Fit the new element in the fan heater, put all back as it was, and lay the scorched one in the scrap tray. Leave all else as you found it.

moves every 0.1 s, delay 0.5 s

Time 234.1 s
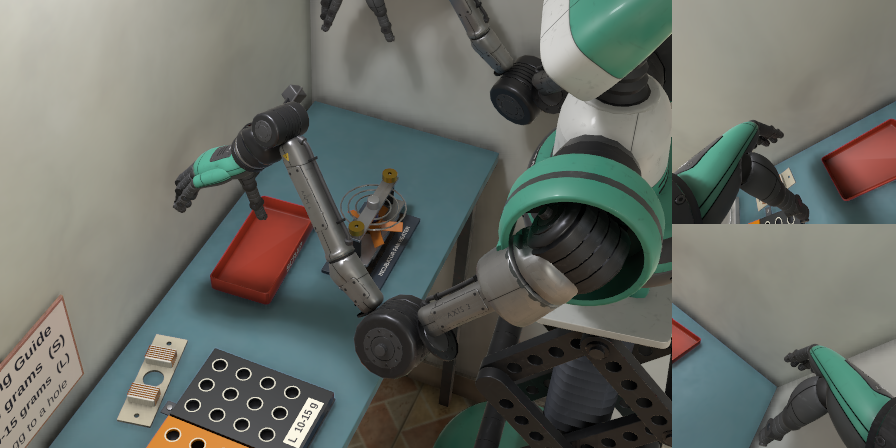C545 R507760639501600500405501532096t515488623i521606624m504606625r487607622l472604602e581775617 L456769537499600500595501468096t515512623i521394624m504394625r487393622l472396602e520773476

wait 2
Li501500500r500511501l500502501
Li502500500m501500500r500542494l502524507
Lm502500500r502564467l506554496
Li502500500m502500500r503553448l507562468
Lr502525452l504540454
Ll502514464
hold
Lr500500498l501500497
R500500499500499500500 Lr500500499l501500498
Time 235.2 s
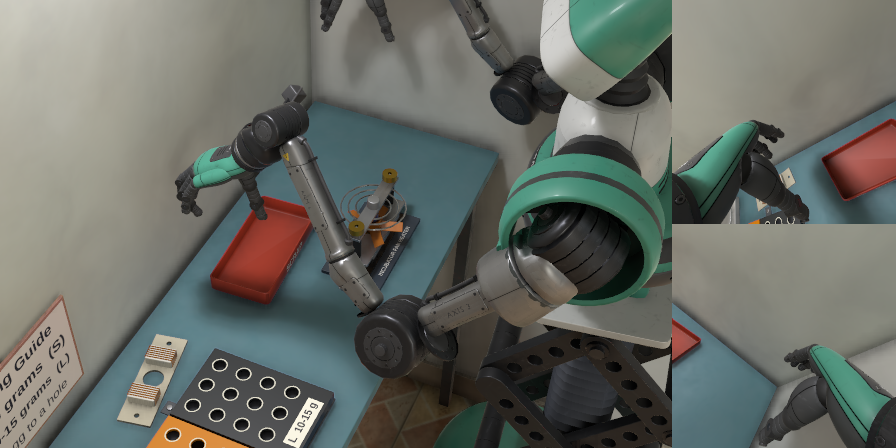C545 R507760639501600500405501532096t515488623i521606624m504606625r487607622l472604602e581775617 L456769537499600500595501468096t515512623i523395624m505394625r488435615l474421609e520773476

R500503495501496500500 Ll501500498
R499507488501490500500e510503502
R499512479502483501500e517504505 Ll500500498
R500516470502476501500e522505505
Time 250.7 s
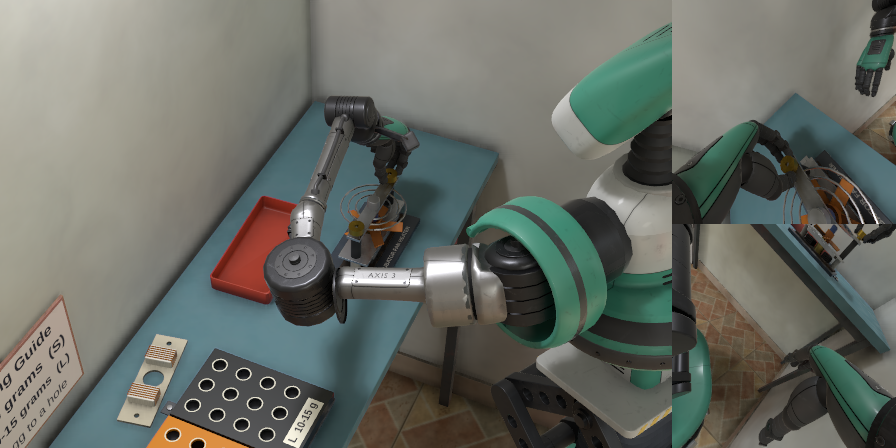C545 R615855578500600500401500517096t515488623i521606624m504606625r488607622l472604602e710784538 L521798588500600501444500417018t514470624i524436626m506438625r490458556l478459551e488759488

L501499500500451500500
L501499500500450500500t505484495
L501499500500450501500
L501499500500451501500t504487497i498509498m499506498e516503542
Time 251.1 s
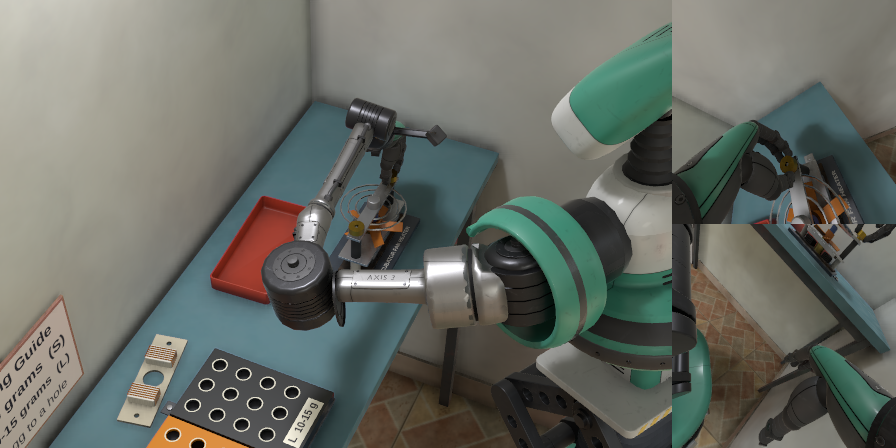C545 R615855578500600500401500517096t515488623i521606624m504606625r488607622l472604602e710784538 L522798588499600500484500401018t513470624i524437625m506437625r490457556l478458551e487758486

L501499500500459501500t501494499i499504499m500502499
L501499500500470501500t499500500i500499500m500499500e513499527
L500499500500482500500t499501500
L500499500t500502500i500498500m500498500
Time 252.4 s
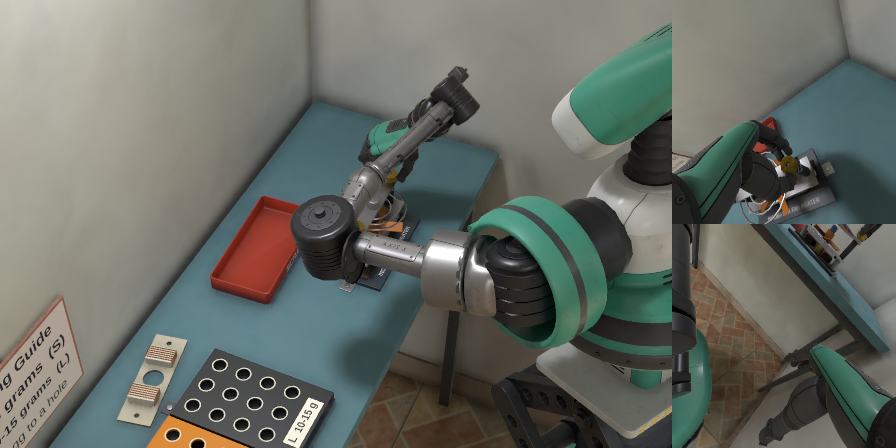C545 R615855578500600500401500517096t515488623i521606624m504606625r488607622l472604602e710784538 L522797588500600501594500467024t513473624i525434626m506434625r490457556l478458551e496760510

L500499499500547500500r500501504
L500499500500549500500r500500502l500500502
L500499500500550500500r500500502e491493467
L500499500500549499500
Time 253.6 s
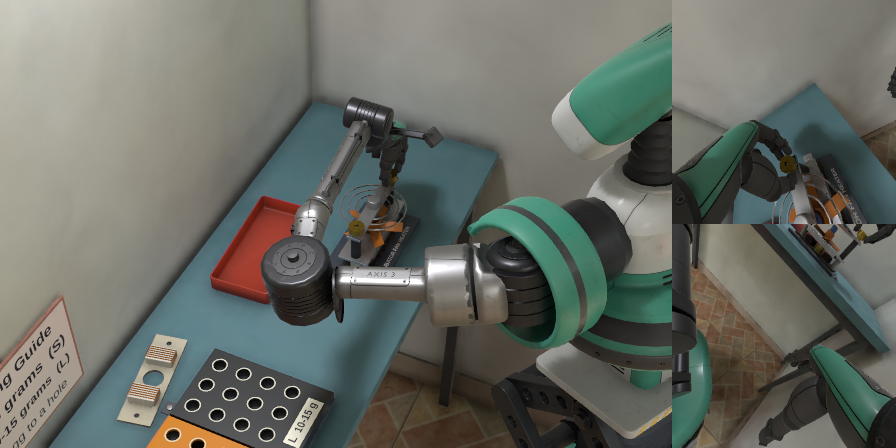C545 R615854578500600500401500517096t515488623i521606624m504606625r488607622l472604602e710784538 L522797587498600500460499408025t515473624i524433626m506433625r490460566l478461560e487756486

L500499500500550500500
L500499501500548500500t500499500i500503500m500502500e523491542
L500500500500540501500t500495500i500506500m500505500
L500500500500530501500t501500500i500506500
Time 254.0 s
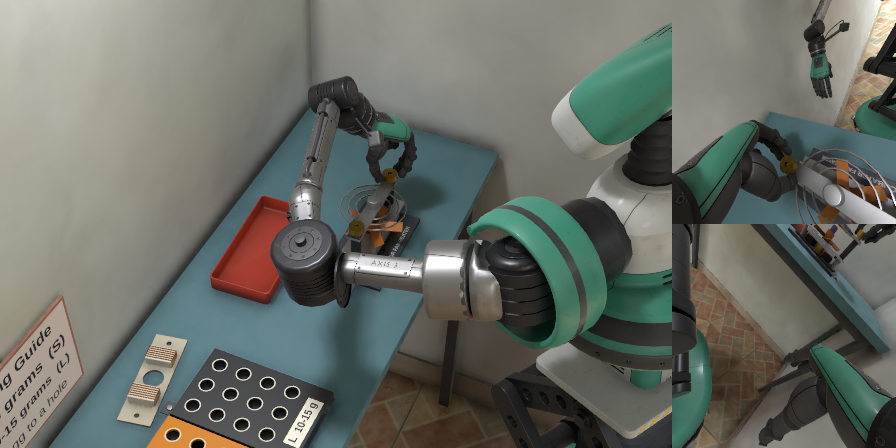C545 R615854578500600500401500517096t515488623i521606624m504606625r488607622l472604602e710784538 L522798588499600500413500450025t515473624i524433626m506433625r490460566l478461560e490759497

L500500500500518501500t501500500i500506500m500505500
Lt500497499i500502499m500501499
Lt500489497i499505498m500503498r500500499l500500499
Lt500483495i499507497m500505497r500500497l501500497
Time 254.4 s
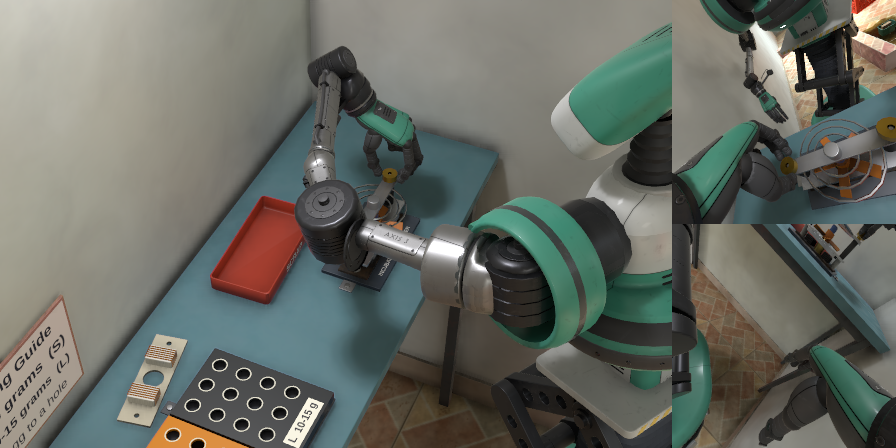C545 R615854578500600500401500517096t515488623i521606624m504606625r488607622l472604602e710785538 L522797588501600501404500529025t515474624i524434626m506434625r490460566l478461560e498757515

Lt501481495i499509497m499507497
Li499510497r500500497
L500499499500496500500t502483496r500500497l501500497
L500500499500486500500i498510497
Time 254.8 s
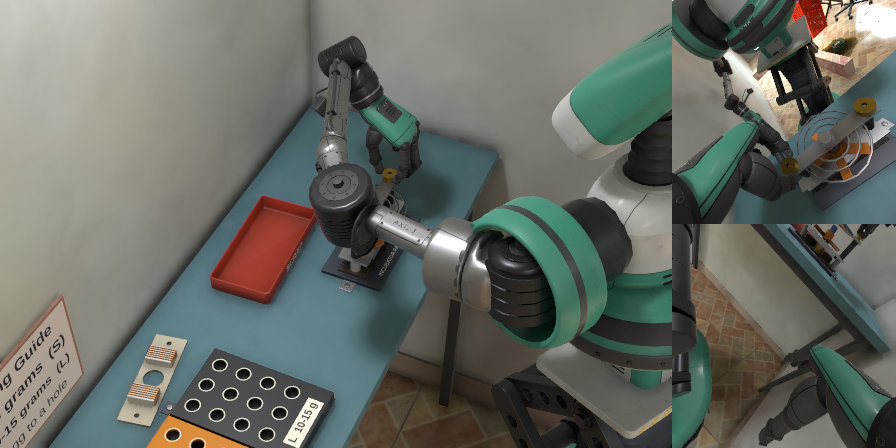C545 R615855578500600500401500517096t515488623i521606624m504606625r488607622l472604602e710785538 L522797588501600501413500549021t515474624i524437626m506438625r490460566l478461560e502755522

L500500499500473500500r500500497
L500500499500458500500t503483495r500499497l500500498e478505465
L500500499500449500500
L500500499500446500500t504483495r500499498l500499498
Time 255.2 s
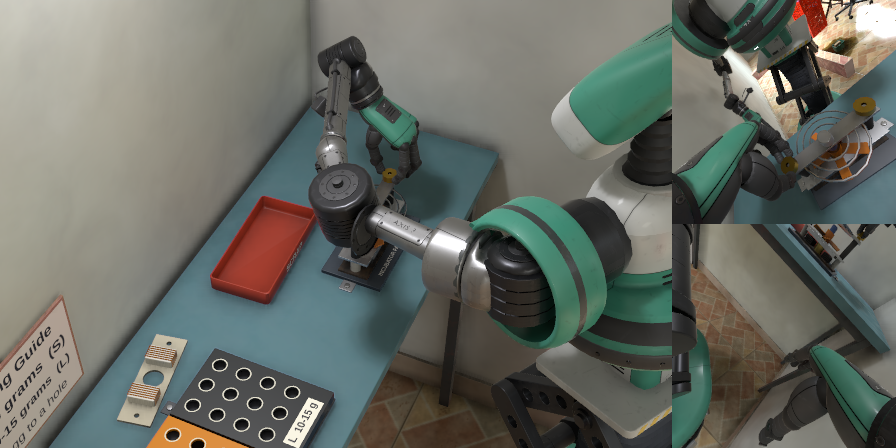C545 R615855578500600500401500517096t515488623i521606624m504606625r488607622l472604602e710785538 L522797588500600501412500548018t515471624i524437626m506439624r490460562l479461557e502755522

L500500499500445500500
L500500499501445500500r500499498l500499498e485496455
L500500499501446499500
L500500499501449499500
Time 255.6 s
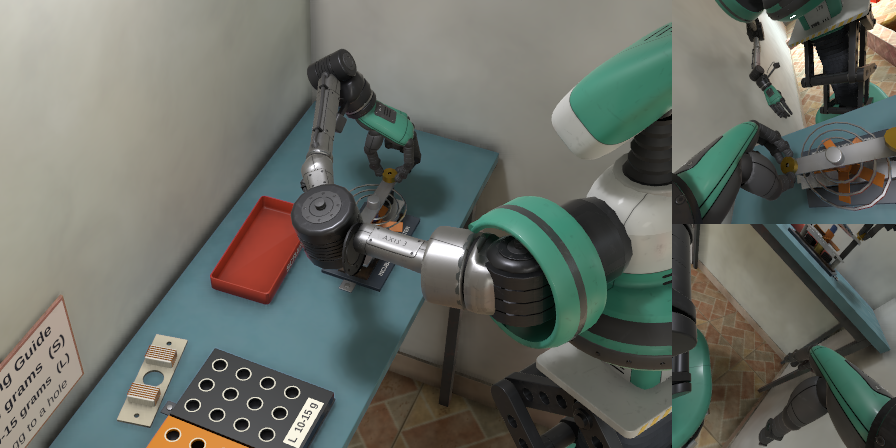C545 R615854578500600500401500517096t515488623i521606624m504606625r488607622l472604602e710784538 L522797588499600501400499502018t513471624i524438625m506438624r490460559l479461554e496757513

L500501499501452500500t505484495r499498499l500499499
L500501499500451500500e499503494
L501500499500448500500
L501501499500447501500
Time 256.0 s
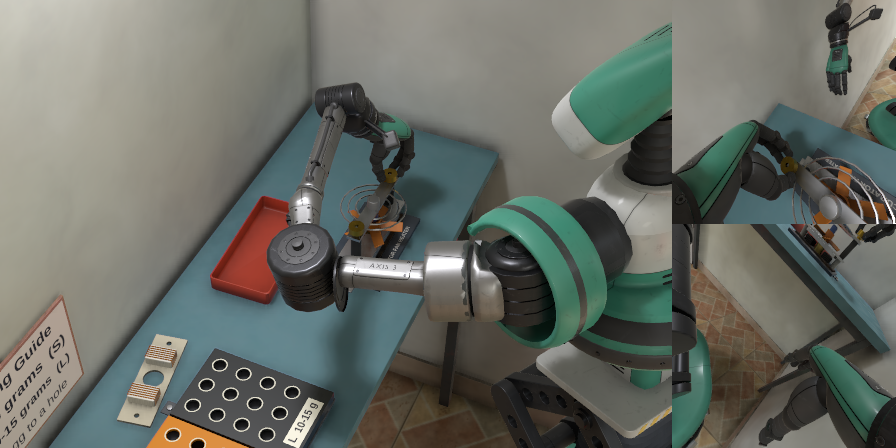C545 R615855578500600500401500517096t515488623i521606624m504606625r488607622l472604602e710784538 L522797588498600500423499436017t513471624i524438625m506438624r490459557l479460552e489758493

L501501500500446501500i498512496
L501500500500445500500e512503540
L501500500500446501500t503487496i498509497m500505498
L501500500499455501500t501495499i499503499m500502499e516501540
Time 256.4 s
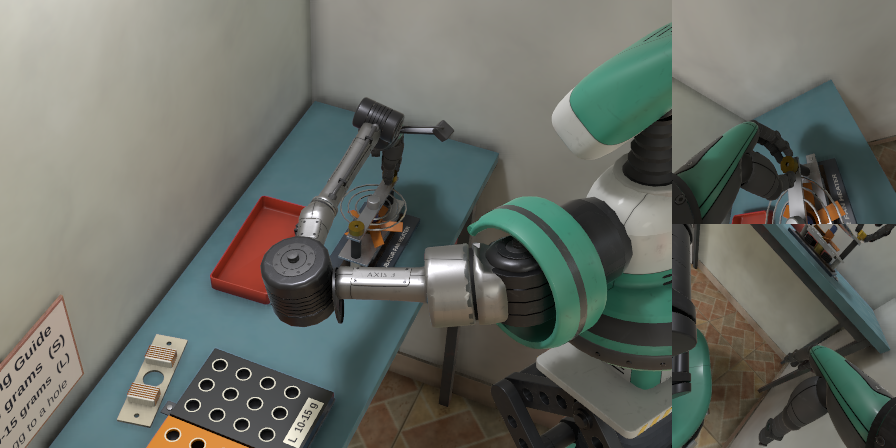C545 R615855578500600500401500517096t515488623i521606624m504606625r488607622l472604602e710784538 L522797588500600500497500400017t514470624i524437626m506438624r490457556l478459551e487756486

L501500500499468501500t500501500i500499500m500499500e512496529
L500500500499492501500i500499500m500499500e502488509
L500500499500515501500t501502500i500498500m500498500
L500500499500534500500t501502500i500498500m500498500
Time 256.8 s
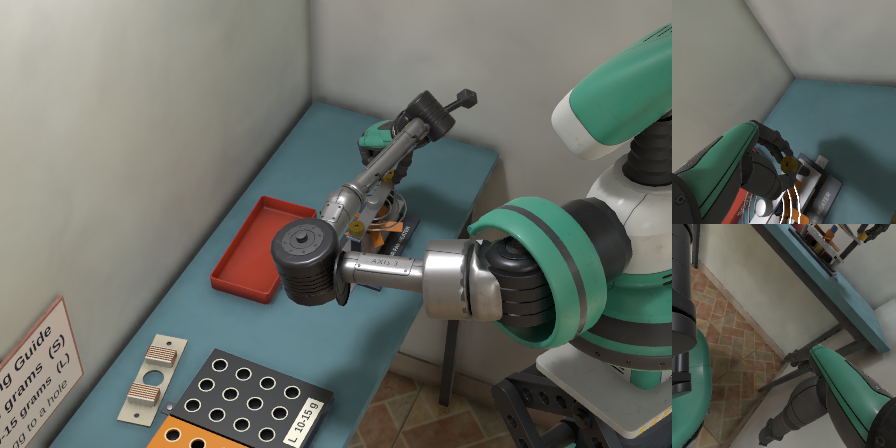C545 R615854578500600500401500517096t515488623i521606624m504606625r488607622l472604602e710784538 L522797588501600501570500429017t514470624i524437626m506438624r490457556l478458551e490759497

L500500500499547500500i500498500m500498500
L500500500500553500500t500501500
L500500499500554500500t500499500
L500499499500553500500i500498500r500501502l500501501
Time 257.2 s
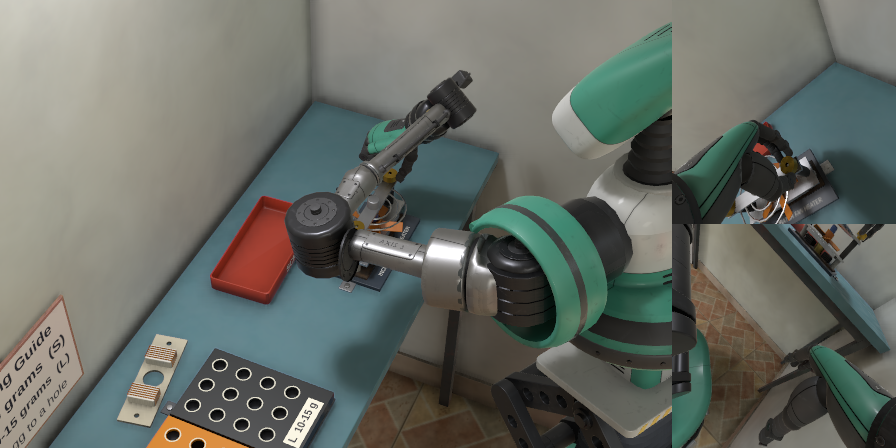C545 R615855578500600500401500517096t515488623i521606624m504606625r488607622l472604602e710784538 L522797588500600501588501453021t514472624i524436626m506436625r490457556l478458551e494757508

L499499500501551499500t500499500i500499500
L500499501501549499500
L500499501501548499500t500501500m501500500r500500502l501500501
L500499501500550499500l501500502
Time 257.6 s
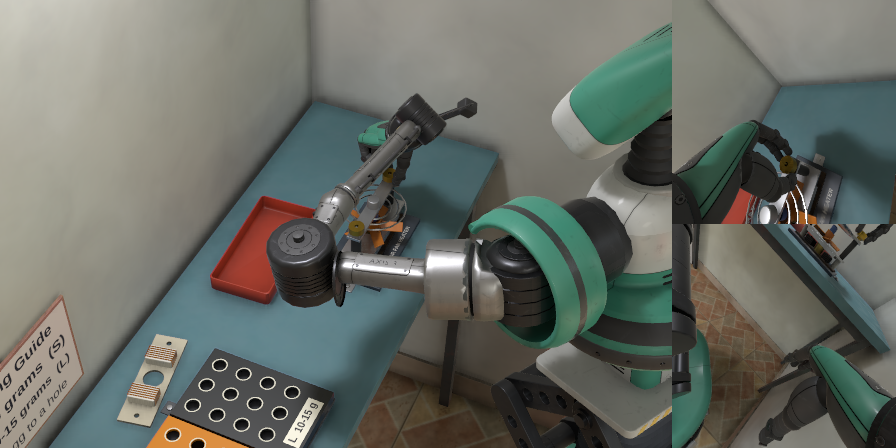C545 R615855578500600500401500517096t515488623i521606624m504606625r488607622l472604602e710784538 L522798588499600500538500407025t515474624i524433626m506434625r490457556l478458551e488755493

L499499500500552500500
L500499500500554500500r500500502e510503536
L500500500500555500500l500500502
L501500501500554500500r500500502e518496547
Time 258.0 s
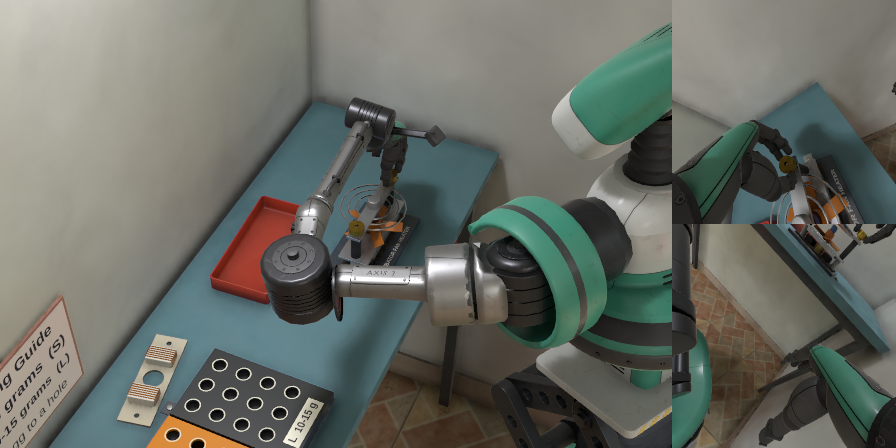C545 R615854578500600500401500517096t515488623i521606624m504606625r488607622l472604602e710784538 L522797588499600500464500407025t515473624i524432626m506434625r490458558l478459552e487755486

L501499501500554500500r500500502e521490548
L500499500500548500500t500496500i499507499m500504500r500502506l501501505
L500499500500537501500r500502505
Lt500501500m500504500
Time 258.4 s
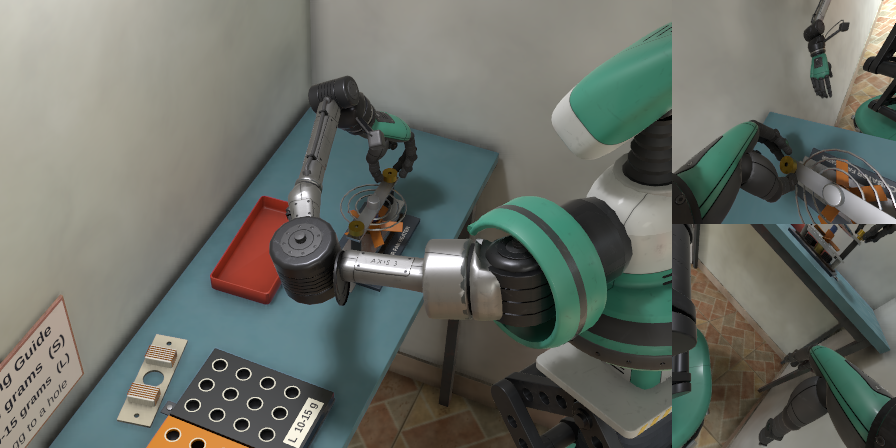C545 R615854578500600500401500517096t515488623i521606624m504606625r488607622l472604602e710784538 L522797588499600501409499459026t515474624i524432626m506433625r490458560l478460554e489758496

L500500499499494501500t500501500i500499500m500504500
L499500499499472501500t500498500i500501500m500499500e486502478
L499500499500457501500t501490498i500503499m500502499r500500499l500500499
L499500499500449500500t502483496i499507498m499505498r500500497l500500497
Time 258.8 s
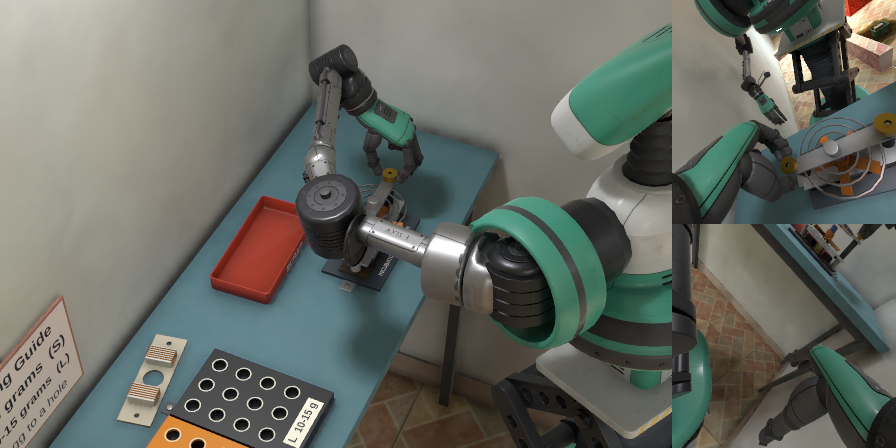C545 R615855578500600500401500517096t515488623i521606624m504606625r488607622l472604602e710785538 L522797588501600501405500532023t515473624i524435625m506435625r490459564l478460557e498755516

L499500499500446500500t502482495i499508498m499509497e479501451
L500500499500445500500m499509496r500500497l501500497
L500500500501445500500i499509497m500510496r500500497l501499498
L500500500501447500500l501499498
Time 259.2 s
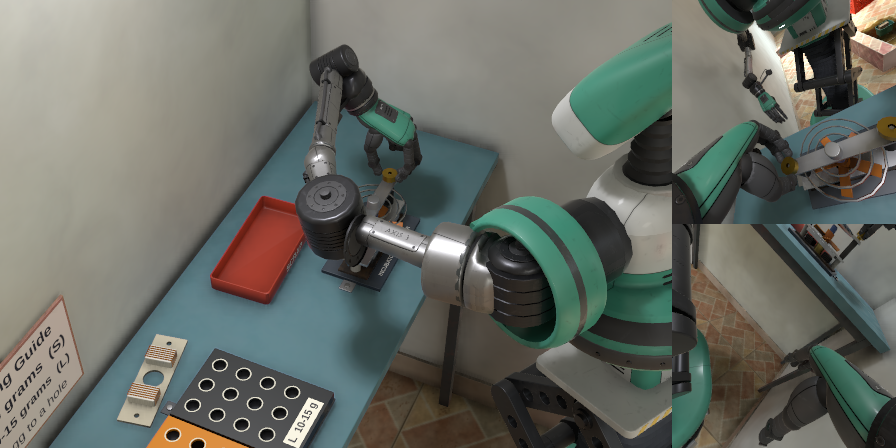C545 R615854578500600500401500517096t515488623i521606624m504606625r488607622l472604602e710785538 L522797588499600501401499514022t514474625i524437625m507437625r490460566l479461560e498755515

L500500499501450500500r500500497l500499498e494490477
L500500499501452500500l500500498
L500500499501451500500r500499497l500500498e500503497
L500500499500449500500
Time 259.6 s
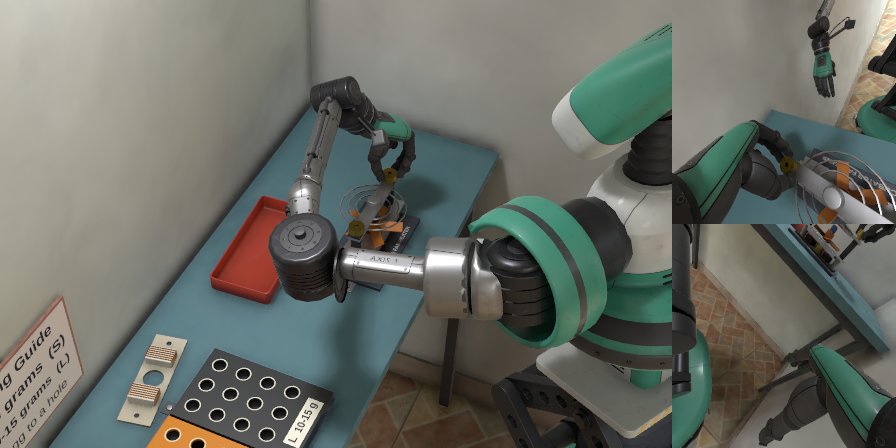C545 R615855578500600500401500517096t515488623i521606624m504606625r488607622l472604602e710784538 L522797588499600500421499439018t514470624i524438625m506437625r490460563l479461556e489756496

L500500499500447500500t504485496i497508498r500499498l500499498
L500500499500446501500
L501500500500445501500r500499498e512501542
L501500500500448501500t502489497i499507498m500506498r500499499
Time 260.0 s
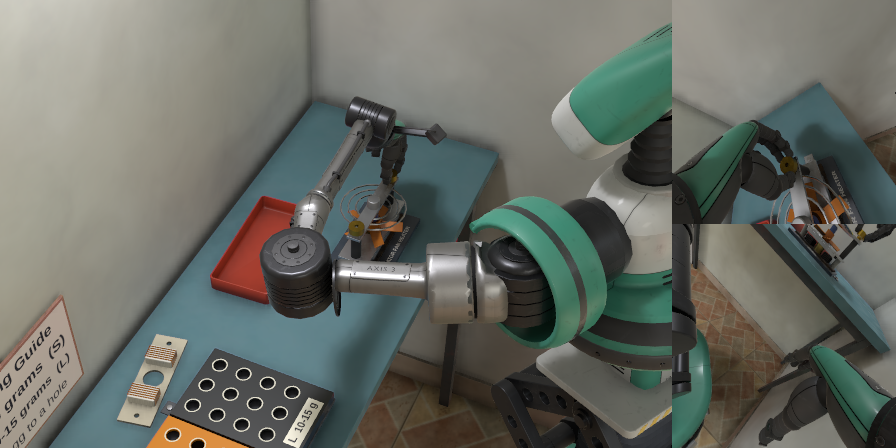C545 R615855578500600500401500517096t515488623i521606624m504606625r488607622l472604602e710785538 L522797588499600500475500403017t513470624i525438625m506437625r490460560l479460554e486752486

L500500499500458501500t500497499i500502499m500502499r500500501e515500537
L500500499500473501500t499500500i501499500m500499500l500500501
L500500499499497501500t500501500i500498500m500498500
L500500500499519501500t500502500i500498500m500498500
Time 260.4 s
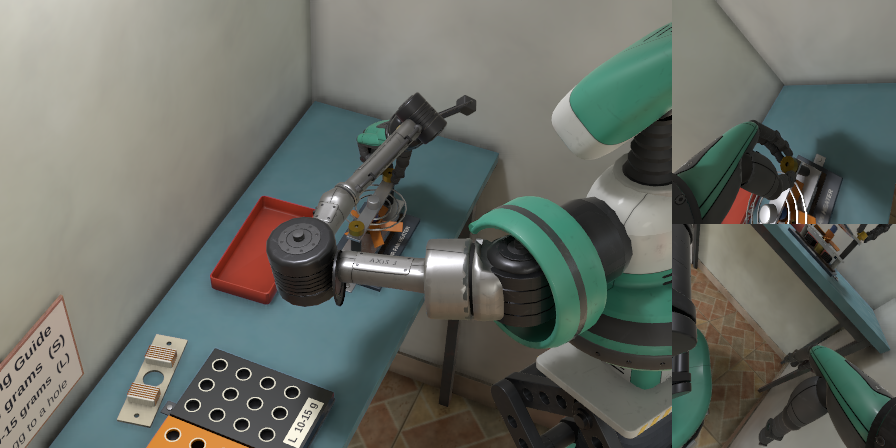C545 R615855578500600500401500517096t515488623i521606624m504606625r488607622l472604602e710784538 L522797588501600500558500419018t515470624i524437625m506437625r490459557l478459552e488755494

L500500500500537500500i500498500m500498500
L500500499500549500500e484494458
L500499499500554500500t500501500i500499500
L500499500500554500500i499499500r500500502l501501502
